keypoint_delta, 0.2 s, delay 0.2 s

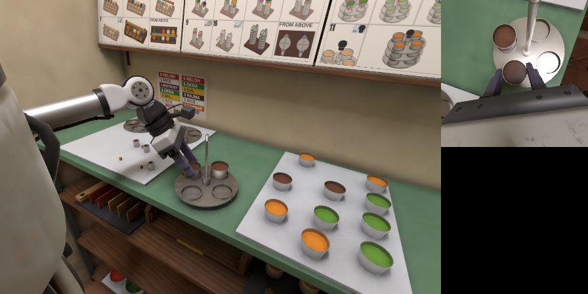R -62 315 471, 54 84 1, 1 0 -100, 48. Camera 364, 2 48 88, 100 -5 0

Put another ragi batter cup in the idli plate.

R500500500500500515500500485
